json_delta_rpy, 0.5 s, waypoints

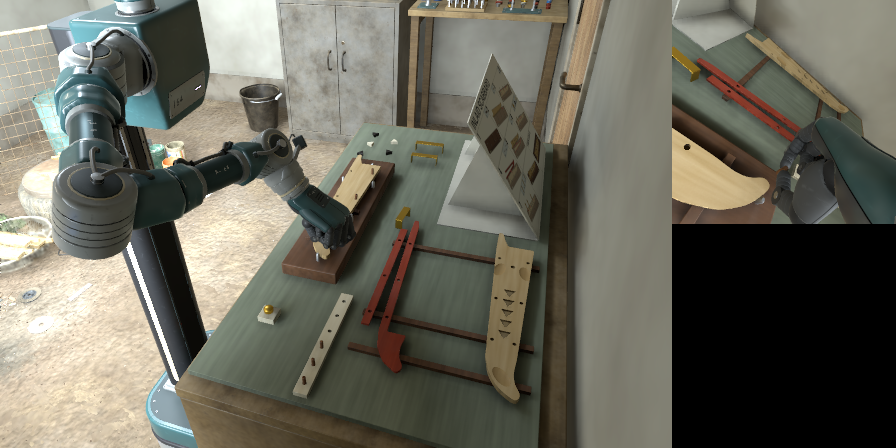R 460 -122 82, 0 0 -100, 100 -1 0, 0, tips 17 37 106, 19 54 108, 7 44 66, -10 42 58, -22 41 53. Base. Camera 747 -844 700, -29 76 -59, 94 32 -4

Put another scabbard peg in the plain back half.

{"arm": {"position": {"x": -27.7, "y": 98.4, "z": -12.7}, "rotation": {"roll": -0.2, "pitch": 0.6, "yaw": 0.0}, "thumb": {"thumb_x": 0.5, "thumb_y": 2.3, "thumb_z": -0.5}, "index": {"index_x": 0.5, "index_y": -2.6, "index_z": -2.1}, "middle": {"middle_x": 0.0, "middle_y": 0.1, "middle_z": -0.8}, "ring": {"ring_x": -0.4, "ring_y": -0.5, "ring_z": -0.5}, "little": {"little_x": 0.0, "little_y": 0.0, "little_z": -1.0}}, "base": {"forward": -0.7, "left": -0.4, "turn_left": 0.0}}
